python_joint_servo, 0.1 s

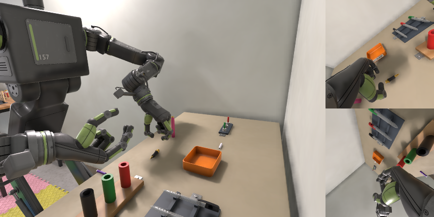R joints 16 28 -7 87 104 -69 95, 512 -145 951, 19 88 43, 29 37 -88, 34, tips 15 22 124, 24 71 126, 6 72 125, -10 40 66, -22 39 59. L joints 63 31 -92 106 27 -73 86, 479 64 810, -1 -5 -100, -100 1 1, 17, tips 16 -25 106, 17 -69 108, 6 -44 75, -10 -40 66, -21 -39 60. Torso joints 417. Base. Camera 786 -435 1087, -47 84 -27, 88 48 -4
right.servo_j([0.287, 0.492, -0.125, 1.526, 1.807, -1.197, 1.657])
right.gripper.move(0.034)
right.move_thumb(0.015, 0.022, 0.124)
right.move_index(0.024, 0.071, 0.126)
right.move_middle(0.006, 0.072, 0.125)
right.move_ring(-0.010, 0.040, 0.066)
right.move_little(-0.022, 0.039, 0.059)
left.servo_j([1.104, 0.548, -1.599, 1.850, 0.466, -1.272, 1.501])
left.gripper.move(0.017)
left.move_thumb(0.016, -0.025, 0.106)
left.move_index(0.017, -0.069, 0.108)
left.move_middle(0.006, -0.044, 0.075)
left.move_ring(-0.010, -0.040, 0.066)
left.move_little(-0.021, -0.039, 0.060)
torso.move(0.417)
base.move(0.000, 0.000, 0.000)

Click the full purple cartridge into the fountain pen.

right.move_thumb(0.015, 0.023, 0.124)
right.move_little(-0.022, 0.039, 0.060)
left.servo_j([1.085, 0.548, -1.602, 1.834, 0.447, -1.260, 1.509])
left.gripper.move(0.012)
left.move_thumb(0.017, -0.029, 0.105)
left.move_index(0.018, -0.065, 0.106)
left.move_middle(0.006, -0.044, 0.073)
left.move_ring(-0.010, -0.040, 0.064)
left.move_little(-0.021, -0.039, 0.058)
